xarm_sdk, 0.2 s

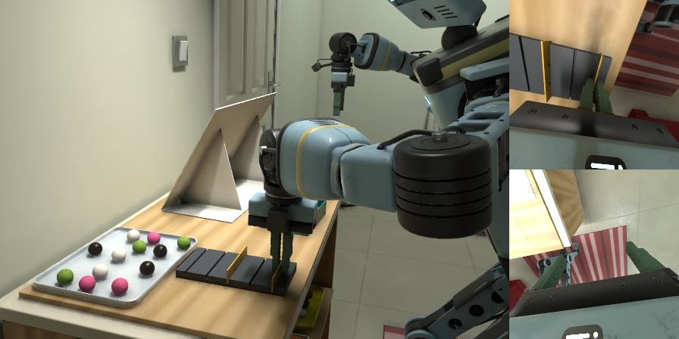R 402 -459 215, -1 -1 -100, 0 -100 1, 110. L 409 342 46, 0 0 -100, -100 3 0, 6. Base. Camera 261 1066 423, 26 -93 -27, -96 -27 2
right.set_servo_cartesian([401.6, -459.3, 215.4, 179.7, 0.3, 0.0])
right.set_gripper_position(850)
left.set_servo_cartesian([409.1, 341.5, 46.2, -180.0, 0.2, -91.6])
left.set_gripper_position(47)
base.move(0.0, 0.0, 0.0)

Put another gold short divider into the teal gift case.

right.set_servo_cartesian([401.5, -459.3, 215.4, 179.7, 0.3, 0.0])
left.set_gripper_position(0)
